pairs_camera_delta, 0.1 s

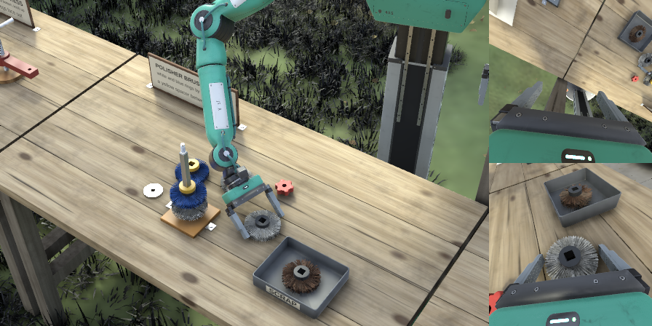R 49 162 2022, 51 86 -5, -78 44 -44, 110. L 575 -129 1629, 3 73 68, -95 -20 26, 110. Camera 1518, -3 -73 -68

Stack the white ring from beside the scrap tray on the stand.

R: position x=+0 y=+1 z=-1 grip=-40 | L: position x=+0 y=+0 z=+0
